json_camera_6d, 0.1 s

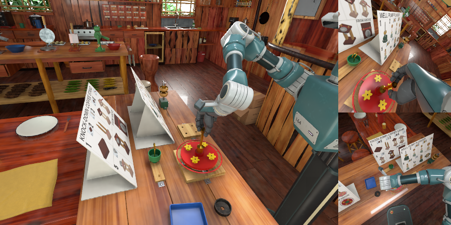R 131 70 681, -4 86 51, -32 -50 81, 22, tips 15 28 124, 24 65 126, 7 65 126, -10 40 66, -22 39 60. Base. Camera 593, 4 -85 -52
{"arm": {"position": [0.131, 0.070, 0.681], "rotation": [-0.945, 0.134, -0.298, -0.324, -0.495, 0.806], "gripper": 0.022, "thumb": [0.015, 0.028, 0.124], "index": [0.024, 0.065, 0.126], "middle": [0.007, 0.065, 0.126], "ring": [-0.010, 0.040, 0.066], "little": [-0.022, 0.039, 0.060]}, "base": [0.000, 0.000, 0.000]}

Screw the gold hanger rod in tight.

{"arm": {"position": [0.132, 0.069, 0.681], "rotation": [-0.682, 0.351, -0.641, -0.730, -0.380, 0.569], "gripper": 0.021, "thumb": [0.015, 0.028, 0.124], "index": [0.024, 0.065, 0.126], "middle": [0.007, 0.065, 0.126], "ring": [-0.010, 0.040, 0.066], "little": [-0.022, 0.039, 0.060]}, "base": [0.000, 0.000, 0.000]}
